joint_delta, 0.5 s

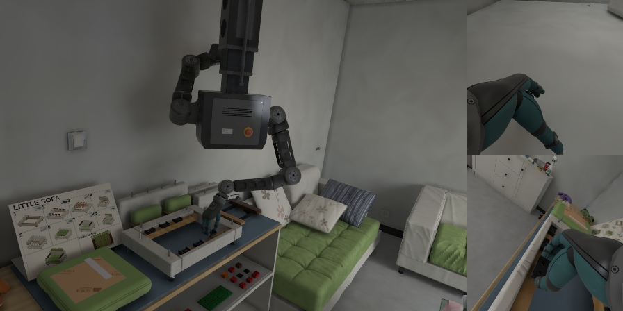R joints -23 18 -88 105 3 -57 -43, -166 105 141, -1 0 -100, -57 82 1, 40, tips 15 20 124, 23 75 125, 6 75 125, -10 43 56. L joints 133 -8 -84 68 57 -89 19, 529 -138 911, 67 51 -54, -71 65 -27, 96, tips 15 12 123, 21 -106 124, 4 -106 125, -13 -107 122. Torso joints 584. Base. Camera -1442 463 864, 92 -31 -25, -30 -95 9

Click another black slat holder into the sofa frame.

R510493505457515532493485t503531491i499484497m499484495r500500500 L500500500501500500500500 B500500500
